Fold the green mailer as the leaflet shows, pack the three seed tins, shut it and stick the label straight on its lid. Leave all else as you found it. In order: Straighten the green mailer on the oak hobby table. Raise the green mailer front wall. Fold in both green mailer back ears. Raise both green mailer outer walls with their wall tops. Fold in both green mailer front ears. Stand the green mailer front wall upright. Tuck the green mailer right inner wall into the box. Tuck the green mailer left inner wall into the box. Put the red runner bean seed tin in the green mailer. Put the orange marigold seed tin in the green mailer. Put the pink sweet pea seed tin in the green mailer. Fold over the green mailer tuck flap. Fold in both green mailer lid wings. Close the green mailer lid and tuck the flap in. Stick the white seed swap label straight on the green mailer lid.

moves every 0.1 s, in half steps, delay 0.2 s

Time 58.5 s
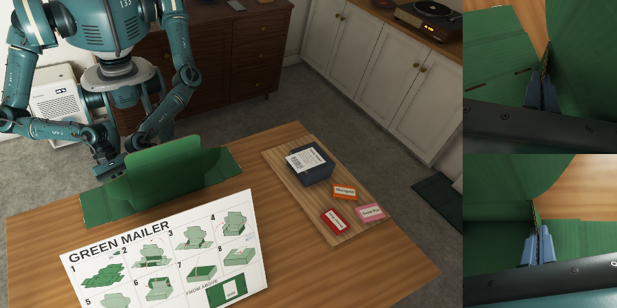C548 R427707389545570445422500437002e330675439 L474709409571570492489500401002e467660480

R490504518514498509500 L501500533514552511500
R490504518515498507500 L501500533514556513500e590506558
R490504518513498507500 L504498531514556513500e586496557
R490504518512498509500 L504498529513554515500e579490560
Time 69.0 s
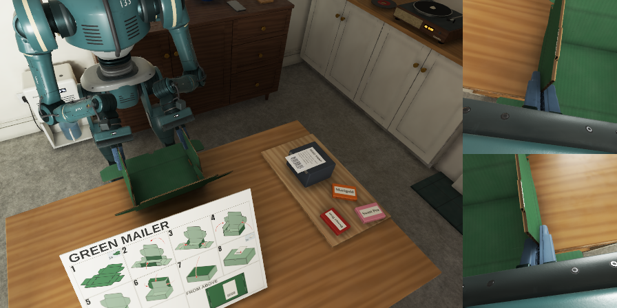C548 R419701412524569432411487456002e342696475 L468701436541569440412513455002e467695535

L497512495
R500514498
hold
hold
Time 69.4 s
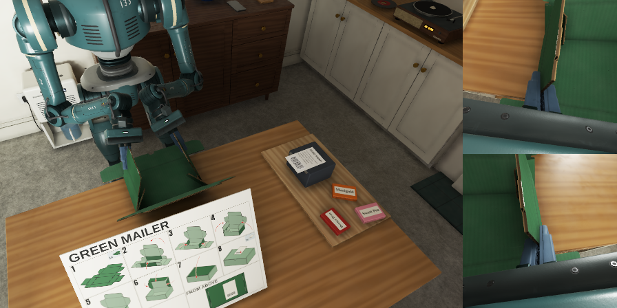C548 R422701413513566426415470457002e349695472 L465701435551566446415531457002e464694528

hold
hold
hold
hold
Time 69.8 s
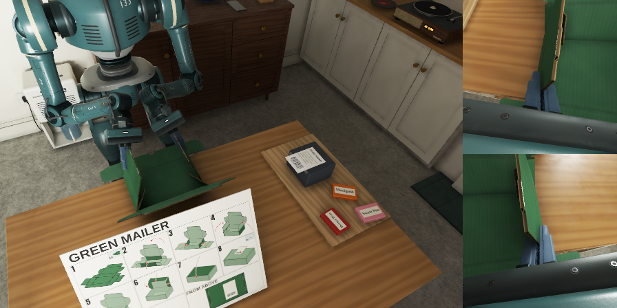C548 R422701413513566426415470457002e349695472 L465701435551566446415531457002e464694528

R498514498504500501500 L504510501501498504500
R489512494512500484500 L511508504494498519500
R480510488521500468500 L521506508484498536500
R474510486525500458500 L526508512481500543500
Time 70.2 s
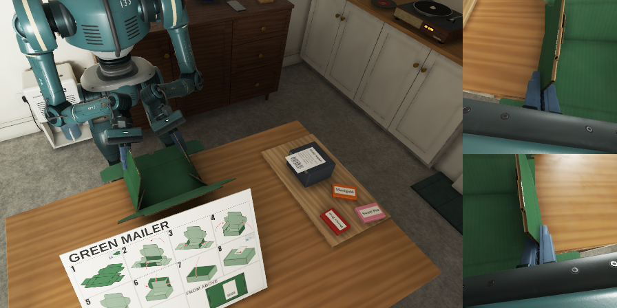C548 R422701413515567427414472457002e348695472 L466701435550567445414528457002e464694528

R474512486525500458500 L528510512480500545500
R474514486525500458500 L528514512480500545500
R474516486525498458500 L526516512480500545500
R476520487525498458500 L526520512480500545500
